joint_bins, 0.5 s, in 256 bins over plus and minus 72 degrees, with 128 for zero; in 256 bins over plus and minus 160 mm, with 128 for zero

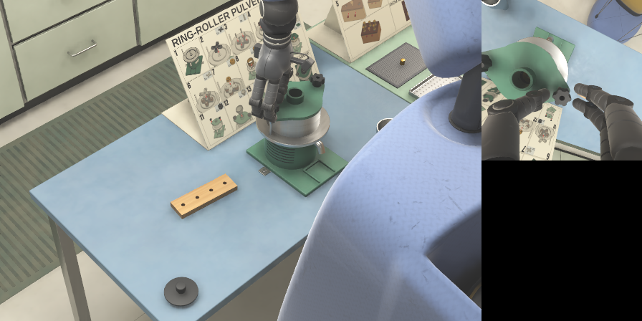R joints 99 44 -112 111 -73 1 38, 705 -246 214, 0 0 -100, -47 88 0, 42, tips 0 -33 177, 15 32 178, -15 32 178. Torso joints 818. Base. Camera -312 582 1360, 57 -41 -71, -58 -82 1

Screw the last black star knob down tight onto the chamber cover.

132 127 121 128 133 129 38 71 128 128 128 128 128 128 128 128 128 130 128 128 128
